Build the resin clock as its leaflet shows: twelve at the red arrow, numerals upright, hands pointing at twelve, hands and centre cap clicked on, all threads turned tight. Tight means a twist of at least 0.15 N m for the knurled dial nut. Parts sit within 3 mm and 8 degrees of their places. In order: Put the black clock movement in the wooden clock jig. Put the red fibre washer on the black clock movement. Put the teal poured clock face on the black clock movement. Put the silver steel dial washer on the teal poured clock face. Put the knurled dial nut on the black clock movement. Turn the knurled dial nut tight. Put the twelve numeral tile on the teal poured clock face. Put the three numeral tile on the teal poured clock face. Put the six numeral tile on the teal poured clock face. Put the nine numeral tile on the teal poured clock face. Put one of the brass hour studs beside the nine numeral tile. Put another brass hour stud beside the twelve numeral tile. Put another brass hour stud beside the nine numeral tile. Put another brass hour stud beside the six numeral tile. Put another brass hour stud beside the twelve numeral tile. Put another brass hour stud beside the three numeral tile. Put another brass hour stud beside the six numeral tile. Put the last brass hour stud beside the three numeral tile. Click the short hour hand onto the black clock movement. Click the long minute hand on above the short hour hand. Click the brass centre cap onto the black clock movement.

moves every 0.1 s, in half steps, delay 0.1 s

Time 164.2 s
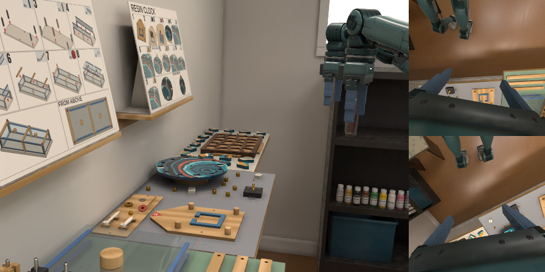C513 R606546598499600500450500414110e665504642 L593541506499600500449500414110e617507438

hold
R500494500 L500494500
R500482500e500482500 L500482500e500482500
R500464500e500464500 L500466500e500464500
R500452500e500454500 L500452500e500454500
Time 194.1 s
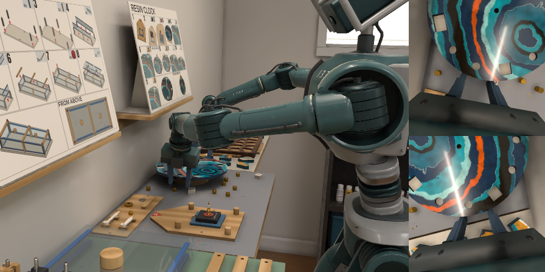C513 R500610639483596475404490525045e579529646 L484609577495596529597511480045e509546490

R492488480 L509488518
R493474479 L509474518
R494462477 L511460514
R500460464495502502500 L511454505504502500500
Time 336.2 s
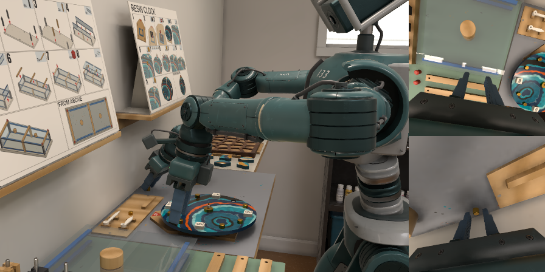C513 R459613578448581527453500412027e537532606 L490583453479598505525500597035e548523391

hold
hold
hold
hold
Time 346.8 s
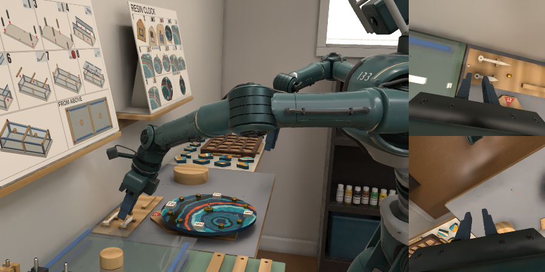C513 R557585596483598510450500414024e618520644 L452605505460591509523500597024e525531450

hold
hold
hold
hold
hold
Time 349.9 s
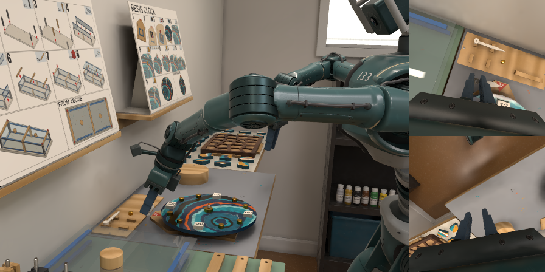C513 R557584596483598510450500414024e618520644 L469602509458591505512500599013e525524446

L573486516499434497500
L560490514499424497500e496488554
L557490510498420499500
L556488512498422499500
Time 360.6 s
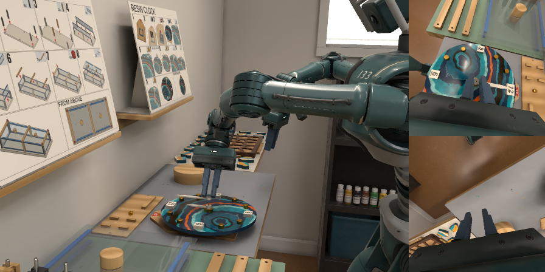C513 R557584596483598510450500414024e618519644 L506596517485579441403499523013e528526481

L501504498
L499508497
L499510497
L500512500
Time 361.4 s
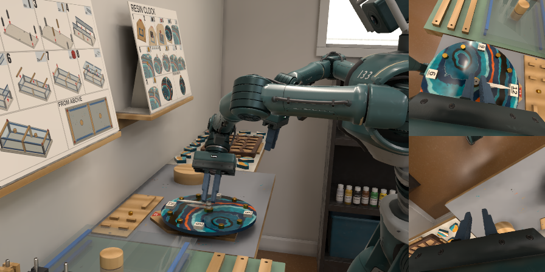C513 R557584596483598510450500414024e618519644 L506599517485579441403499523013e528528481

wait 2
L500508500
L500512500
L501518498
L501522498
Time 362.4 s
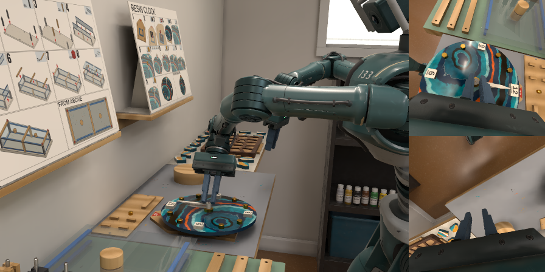C513 R557584596483598510450500414024e618519644 L506600517484578440403498523013e529529482

L501502498
L501498498
hold
hold
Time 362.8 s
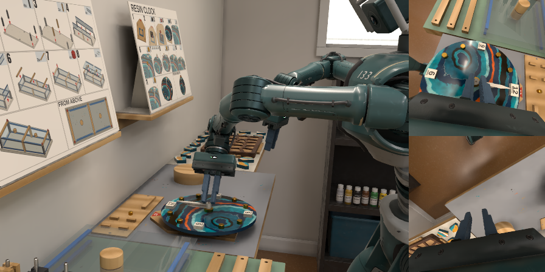C513 R557585596483598510450500414024e618520644 L506600517485579441403499523013e528528481

L501498498500500500512
hold
L500498500
hold
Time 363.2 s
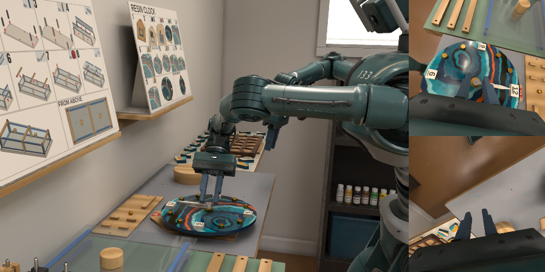C513 R557584596483598510450500414024e618519644 L506599517485579441403499523025e528528481

L499494502500504500500
L500482500500512500500
L493472501500524500500
L481470502500540500500
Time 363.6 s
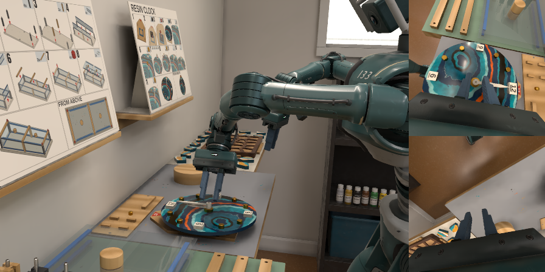C513 R557584596483598510450500414024e618519644 L506597517481579442404499529025e528526480

L464480505500556500500
L449496508500566500500
L439508510500572500500
L437514511500574500500
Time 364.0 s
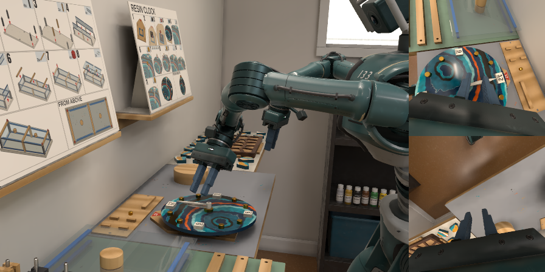C513 R557584596483598510450500414024e618519644 L496594518456579457430499571025e527520474

L438516512500576500500
L440516513500576500500
L439514515500576500500
L439514515501574498500e497492447
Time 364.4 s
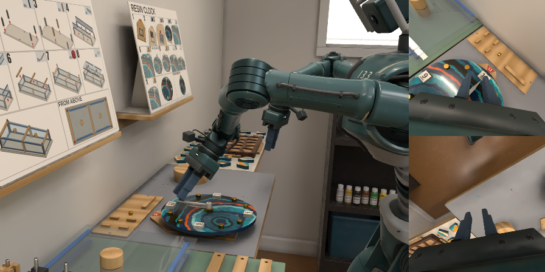C513 R557584596483598510450500414024e618519644 L484597521441579482471500596025e526519467

L442516514502576501500
L444514515502576501500
L443516516500568500500e499526453
L431516517500558500500e498538472
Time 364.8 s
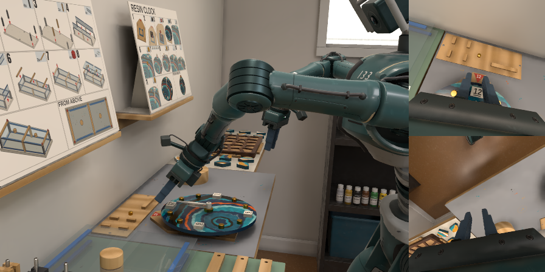C513 R557584596483598510450500414024e618520644 L472600524440579514525501597025e525519456

L420516516502540501500e497534505
L414514516504518502500
L430516515
L461522507
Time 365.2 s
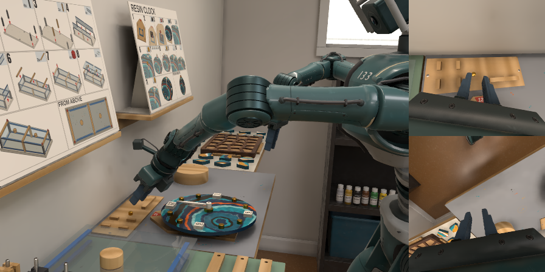C513 R557584596483598510450500414024e618520644 L456603528445579529548501588025e524526456

L485520504
L497512501500500500500
hold
L500500500
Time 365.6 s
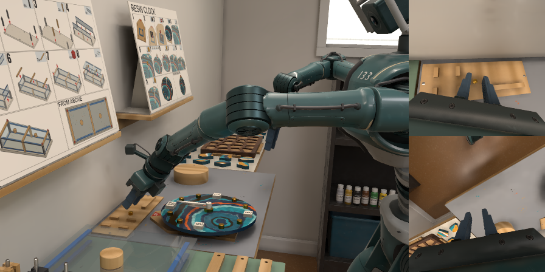C513 R557584596483598510450500414024e618520644 L452606528446579529548501588025e524531460

hold
L498504499500498500500
L498514499
L500522500500498500500
L500524500500498500500
L500518500
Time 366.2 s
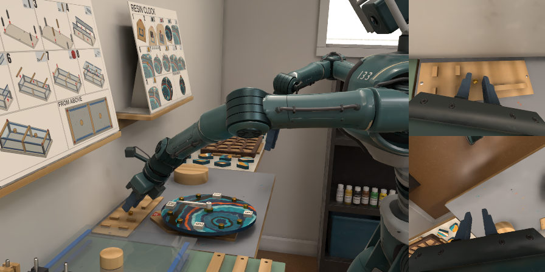C513 R557584596483598510450500414024e618520644 L452609528445579528547501588025e525532461

hold
hold
L500500500500500500475
hold
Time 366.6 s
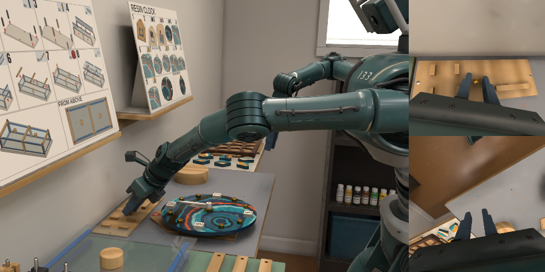C513 R557584596483598510450500414024e618520644 L452611528445579528547501588023e525534461

hold
hold
hold
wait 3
L504486500
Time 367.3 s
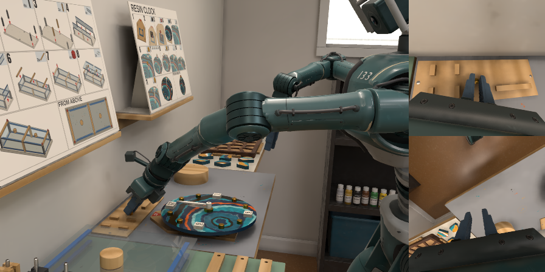C513 R557584596483598510450500414024e618520644 L452611528445579528547501588011e525534461

L514472498
L544460493
L578456487
L605454483e505438440
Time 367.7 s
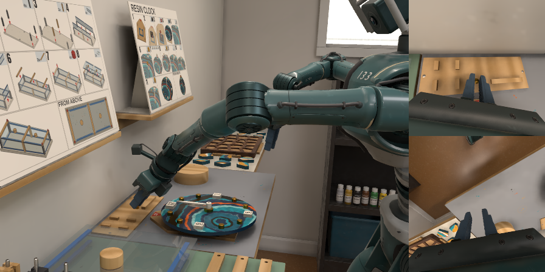C513 R557585596483598510450500414024e618520644 L459605527445579528547501588011e524529457

L622456480499500497500e510444440
L631466480e511458445
L631476478e511474450
L622486480e509488464
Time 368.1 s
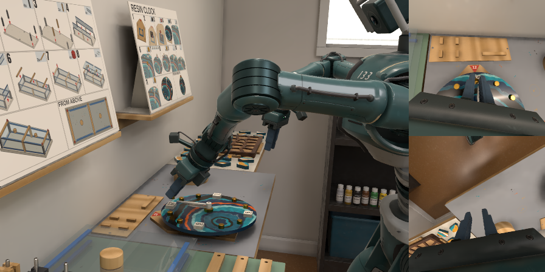C513 R557584596483598510450500414024e618520644 L484597523445579528547501588011e526518445

L605490483e506494474
L573498487e503500490
L544504493e500504496
L520508496e499506497
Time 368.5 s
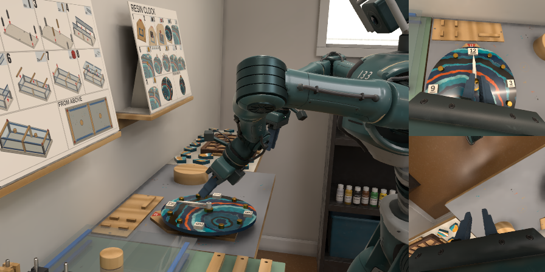C513 R557584596483598510450500414024e618520644 L503595519445579528547501588011e527516439

L504504500500500500500e499502502
hold
L500500500
hold
L500502500
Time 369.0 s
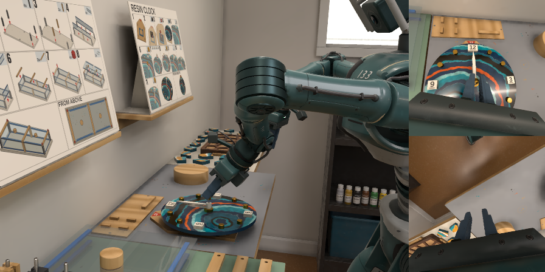C513 R557584596483598510450500414024e618519644 L505596519445579528547501588011e527517439

L500504500
L500508500
L500510500
L500510500
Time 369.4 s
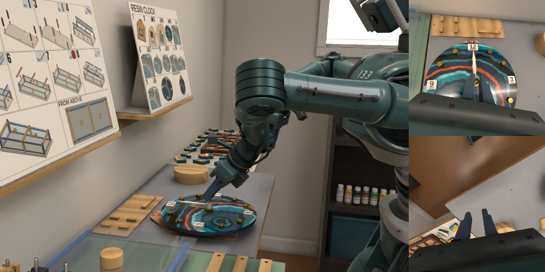C513 R557584596483598510450500414024e618519644 L505597519445579528547501589011e527518439

hold
hold
L500506500
L500512500
L501516498500500500500
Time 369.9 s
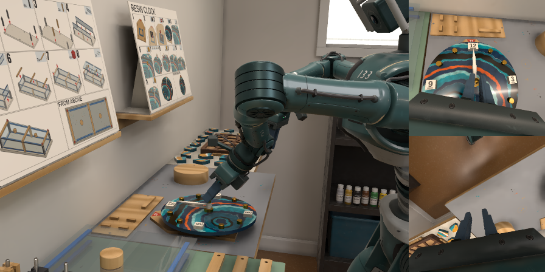C513 R557584596483598510450500414024e618519644 L505598519445578528547501588011e527519439

L501520498
hold
hold
L501512498
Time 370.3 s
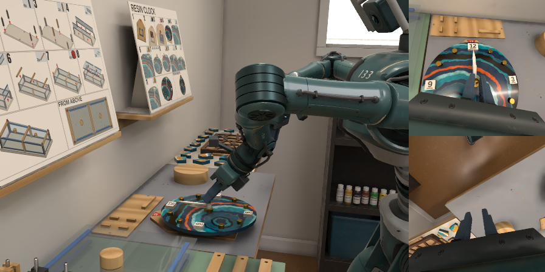C513 R557584596483598510450500414024e618519644 L505598519443577528547502588011e527519439

L501506498
L501502498
L500498500
hold
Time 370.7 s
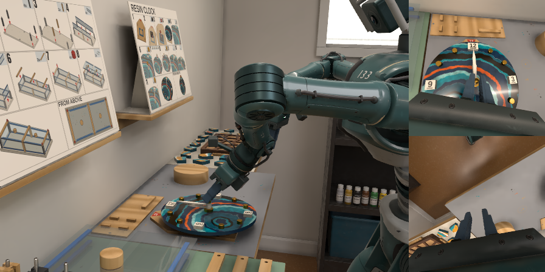C513 R557585596483598510450500414024e618519644 L505598519444578528547501588011e527519439

hold
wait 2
L500498500500500500512
hold
hold
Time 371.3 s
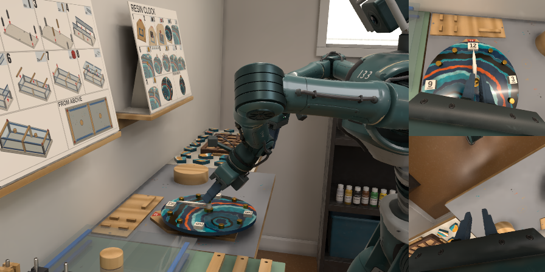C513 R557584596483598510450500414024e618519644 L504598519445579528547501588012e527519439

hold
L501494498
L501482498498500499500e503480499
L498462490496500494500e509460491
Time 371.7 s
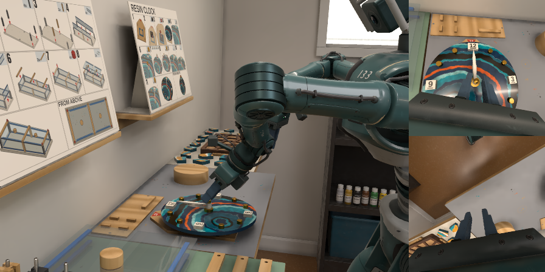C513 R557584596483598510450500414024e618519644 L505598519445579528547501588023e527518439

L495442473495500488500e520444474
L489440441491500482500
L483456404489500477500
L478472382488500474500e551496392
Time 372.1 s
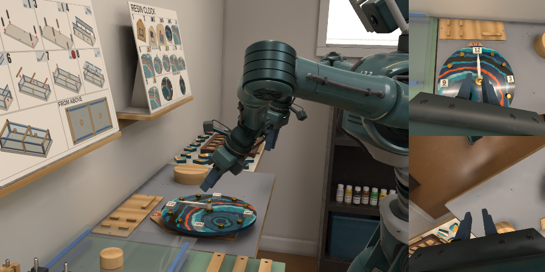C513 R557585596483598510450500414024e618520644 L504587513451584524547502588023e531508432

L475476374488498474500
L475478378487498476500
L479480394486500478500
L484486419488500483500
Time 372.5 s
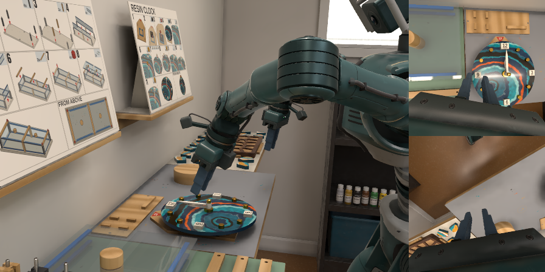C513 R557584596483598510450500414024e618520644 L499582487467593517546500589023e542508411

L490496448494500490500
L494504472496500494500
hold
L499502497
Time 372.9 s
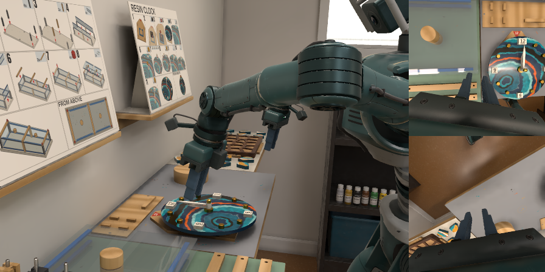C513 R557584596483598510450500414024e618520644 L497580475476596512546500589023e547509405

hold
hold
hold
hold
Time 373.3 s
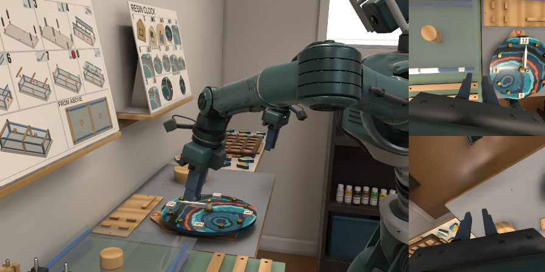C513 R557584596483598510450500414024e618519644 L496580475477597512546500589023e546509406

hold
hold
hold
hold
